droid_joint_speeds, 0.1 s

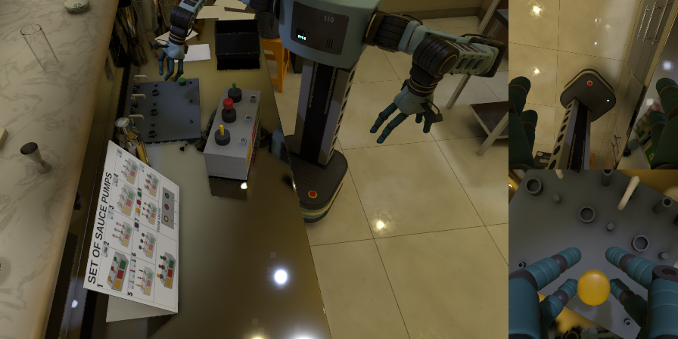R joints 110 113 -112 129 -116 72 -47, 384 -477 147, 40 -18 -90, -40 -92 0, 22, tips 18 -19 131, 19 19 131, -19 23 132, -19 -23 132. L joints 125 72 -100 99 -75 112 -15, 422 379 338, 0 0 -100, 73 -69 0, 112, tips 19 66 131, 19 -66 131, -19 -66 131, -19 66 131. Torso joints 690. Base. Camera 1162 379 1000, -52 -31 -80, -51 86 0

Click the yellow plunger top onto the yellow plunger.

[0.05, -0.71, 0.20, 0.11, 0.18, 0.35, 0.72, 0.81, 0.000, 0.000, 0.000, 0.000, 0.000, 0.000, 0.000, -0.011, -0.006, 0.000, 0.011, -0.006, 0.00, 0.00, 0.00, 0.01, 0.00, 0.00, 0.00, 0.00, 0.000, 0.000, 0.000, 0.000, 0.000, 0.000, 0.000, 0.000, 0.000, 0.000, 0.000, 0.000, 0.000, 0.000, 0.000, 0.00]
